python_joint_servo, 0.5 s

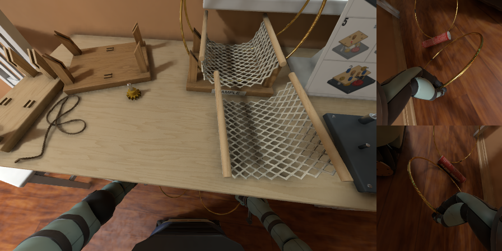R joints 22 20 -17 45 41 -28 -41, 316 -317 150, -25 -36 -90, 66 62 -43, 0, tips 12 41 102, 18 42 105, 4 40 105. L joints 52 15 -43 27 55 -31 -54, 496 200 193, 5 45 -89, -28 86 42, 0, tips 11 -41 103, 18 -42 105, 3 -43 106. Torso joints 26. Base. Head 0 32. Camera 324 0 1064, 49 0 -87, 0 -100 0
right.servo_j([0.384, 0.341, -0.299, 0.794, 0.722, -0.488, -0.720])
right.gripper.move(0.000)
right.move_thumb(0.012, 0.041, 0.102)
right.move_index(0.018, 0.042, 0.105)
right.move_middle(0.004, 0.040, 0.105)
left.servo_j([0.902, 0.259, -0.750, 0.479, 0.966, -0.547, -0.948])
left.gripper.move(0.000)
left.move_thumb(0.011, -0.041, 0.103)
left.move_index(0.018, -0.042, 0.105)
left.move_middle(0.003, -0.043, 0.106)
torso.move(0.026)
base.move(0.000, 0.000, 0.000)
head.move(0.000, 0.559)

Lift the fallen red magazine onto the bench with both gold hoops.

right.servo_j([0.398, 0.319, -0.290, 0.791, 0.678, -0.502, -0.685])
right.move_thumb(0.015, 0.060, 0.092)
right.move_index(0.016, 0.026, 0.096)
right.move_middle(0.004, 0.032, 0.100)
left.move_thumb(0.015, -0.053, 0.098)
left.move_index(0.017, -0.032, 0.101)
left.move_middle(0.004, -0.037, 0.103)
head.move(0.002, 0.561)
